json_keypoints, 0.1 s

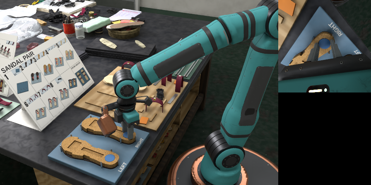R 405 241 52, 0 0 -100, -82 57 0, 34. Camera -9 988 805, 36 -75 -55, -90 -43 -1
{"arm": {"points": [404.6, 241.6, 172.0, 427.4, 225.6, 52.2, 382.7, 256.6, 51.9]}}

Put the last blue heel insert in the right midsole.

{"arm": {"points": [404.6, 240.8, 172.0, 433.6, 220.5, 52.2, 376.5, 260.1, 51.8]}}
